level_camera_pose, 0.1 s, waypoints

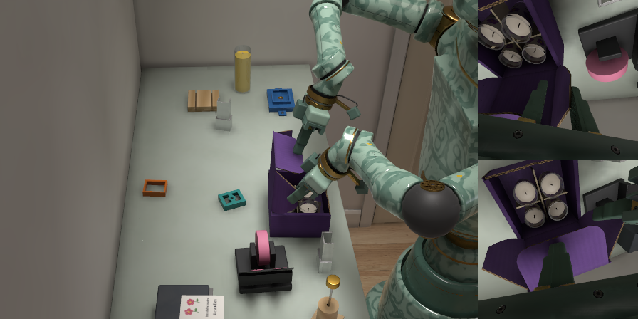R 143 959 1151, -32 92 -21, 2 -21 -98, 0. L 135 1005 1047, -50 84 22, -49 -7 -87, 30. Base. Camera 1170, 0 65 76, 100 0 0
R536740538468592479502479402000 L534751512450584522451493413030 B500500500

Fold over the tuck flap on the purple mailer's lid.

R535730538475594478500478403000 L534751512450584522451494413030
